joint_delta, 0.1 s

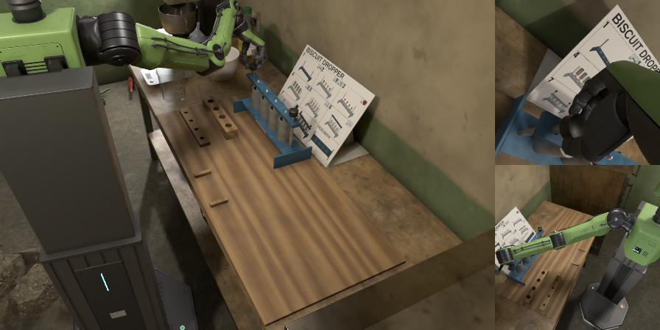R joints 39 46 57 -103 54, 449 -622 227, -28 12 -95, -4 -99 -11, 26, tips 15 27 124, 23 69 125, 7 67 125, -10 40 64. Torso joints 887. Base. Camera -906 -228 969, 72 -20 -66, -26 -96 0

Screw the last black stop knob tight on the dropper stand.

R542497437450763484t502520494i499492498m499489497r500500497 B500500500
